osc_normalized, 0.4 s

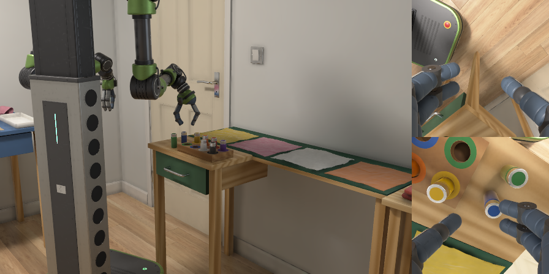R 432 -199 902, 0 0 -100, -22 98 0, 41, tips 0 -29 145, 12 28 147, -12 28 146. L 360 200 953, 0 0 -100, 94 34 0, 45, tips 0 32 146, 12 -30 147, -12 -30 147. Base. Camera -1338 -1252 1337, 86 46 -24, 47 -88 0

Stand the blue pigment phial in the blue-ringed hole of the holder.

[0.035, 0.058, -0.239, 0.000, 0.000, 0.000, 0.36, 0.000, 0.000, 0.000, 0.000, 0.000, 0.000, 0.000, 0.000, 0.000, 0.000, 0.000, 0.000, 0.000, 0.000, 0.000, 0.28, 0.000, 0.000, 0.000, 0.000, 0.000, 0.000, 0.000, 0.000, 0.000, 0.000, 0.000, 0.000]
